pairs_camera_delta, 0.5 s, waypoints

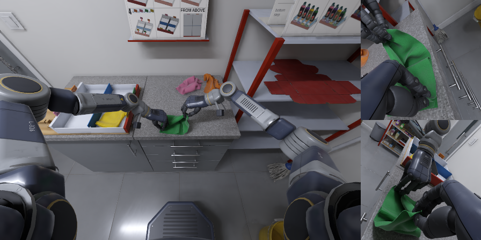R 36 -24 689, -30 56 78, -95 -28 -16, 0, tips 17 46 122, 24 55 125, 6 53 124, -10 43 56, -22 42 51. L -101 44 733, 4 61 79, -98 16 -8, 0, tips 14 -40 125, 23 -49 125, 6 -51 126, -10 -43 56, -22 -42 51. Base. Head 0 52. Camera 634, 0 -61 -79

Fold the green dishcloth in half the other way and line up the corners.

R: position x=-8 y=-2 z=-1 grip=+1 thumb thumb_x=+1 thumb_y=+14 thumb_z=-7 index index_x=-2 index_y=-9 index_z=-4 middle middle_x=+0 middle_y=-6 middle_z=-3 ring ring_x=+0 ring_y=+0 ring_z=+0 little little_x=+1 little_y=-1 little_z=+0 | L: position x=-2 y=+0 z=+2 thumb thumb_x=+3 thumb_y=-20 thumb_z=-8 index index_x=-3 index_y=+10 index_z=-4 middle middle_x=-1 middle_y=+10 middle_z=-6 ring ring_x=+0 ring_y=+0 ring_z=+0 little little_x=+1 little_y=+1 little_z=+1 | base forward=+0 left=+0 turn_left=+0.0
